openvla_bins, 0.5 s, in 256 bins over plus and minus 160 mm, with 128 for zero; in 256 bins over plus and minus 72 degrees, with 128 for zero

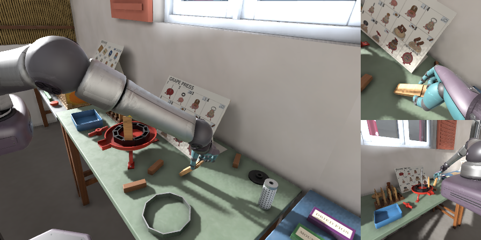R 62 157 763, -21 81 55, 60 -34 72, 19, tips 15 21 124, 16 65 125, 6 44 66, -10 41 59, -21 41 53. Base. Camera 569, 5 -89 -46

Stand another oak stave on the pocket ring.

130 92 109 128 128 128 10 128 128 129 128 128 128 128 128 128 128 128 128 128 128 129 128 128 128
